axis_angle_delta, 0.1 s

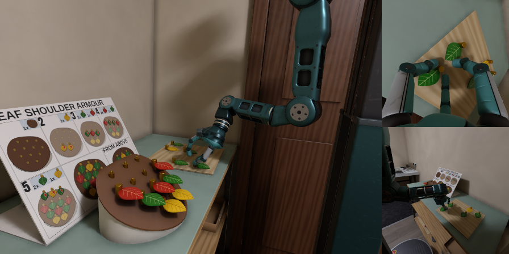R 407 -1 44, 59 4 -81, 46 -84 29, 34, tips 0 -25 152, 22 12 152, -23 13 152. Base. Camera 99 794 356, 38 -90 -22, -92 -40 5

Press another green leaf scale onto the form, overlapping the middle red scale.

position: 0.0 0.1 -0.9; gripper: 2.7; thumb: 0.0 0.4 0.0; index: -0.4 -0.2 0.0; middle: 0.3 -0.1 0.0
base: 0.0 0.0 0.0
